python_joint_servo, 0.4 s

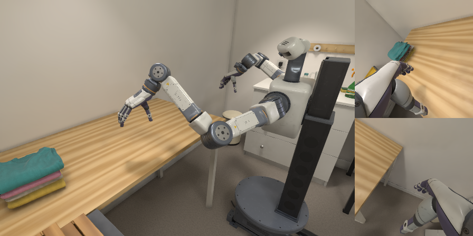R joints 112 35 -80 130 -99 101 -75, 420 -71 931, 2 10 -99, 98 -18 1, 96, tips 15 -12 123, 21 106 124, 4 106 125, -13 107 121, -28 103 103. L joints 62 71 -15 78 39 -104 31, 485 675 955, 0 1 -100, -60 -80 0, 96, tips 15 12 123, 21 -106 124, 4 -107 125, -12 -107 122, -28 -105 102. Torso joints 470. Base. Camera -109 1161 1315, 56 -72 -42, -79 -62 1
right.servo_j([1.960, 0.606, -1.390, 2.265, -1.722, 1.762, -1.308])
right.gripper.move(0.096)
right.move_thumb(0.015, -0.012, 0.123)
right.move_index(0.021, 0.106, 0.124)
right.move_middle(0.004, 0.106, 0.125)
right.move_ring(-0.013, 0.107, 0.121)
right.move_little(-0.028, 0.103, 0.103)
left.servo_j([1.080, 1.240, -0.254, 1.368, 0.686, -1.818, 0.542])
left.gripper.move(0.096)
left.move_thumb(0.015, 0.012, 0.123)
left.move_index(0.021, -0.106, 0.124)
left.move_middle(0.004, -0.107, 0.125)
left.move_ring(-0.012, -0.107, 0.122)
left.move_little(-0.028, -0.105, 0.102)
torso.move(0.470)
base.move(0.000, 0.000, 0.000)

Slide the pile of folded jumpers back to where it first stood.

right.servo_j([1.960, 0.606, -1.390, 2.266, -1.723, 1.761, -1.307])
right.move_thumb(0.015, -0.012, 0.122)
right.move_index(0.021, 0.107, 0.124)
right.move_middle(0.004, 0.107, 0.125)
right.move_little(-0.028, 0.104, 0.103)
left.servo_j([0.960, 1.350, -0.182, 1.585, 0.819, -1.906, 0.686])
left.move_little(-0.028, -0.105, 0.101)
torso.move(0.471)
